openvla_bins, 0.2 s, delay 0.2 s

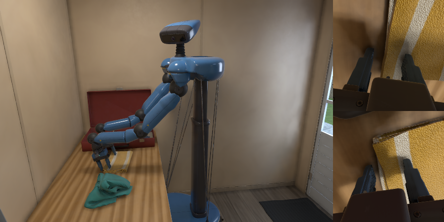R -421 332 1671, 29 91 29, 96 -29 -5, 46. L -415 384 1487, 28 92 29, 96 -28 -5, 46. Base. Camera 785, -2 -96 -27

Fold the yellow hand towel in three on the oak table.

128 128 128 128 128 128 16 128 128 128 128 128 128 17 128 128 128
